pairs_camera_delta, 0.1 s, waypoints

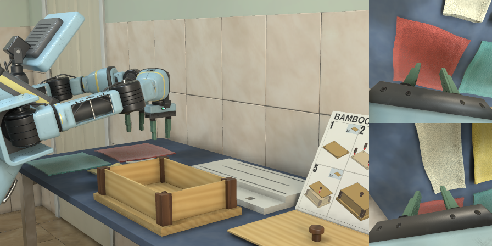R -89 48 2054, 2 99 17, -83 11 -54, 49. L -202 22 2221, 2 99 17, -83 11 -55, 49. Base. Camera 503, -2 -99 -17

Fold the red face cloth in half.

R: position x=+0 y=+0 z=+0 | L: position x=+0 y=+0 z=+0 | base forward=+0 left=+15 turn_left=+0.0
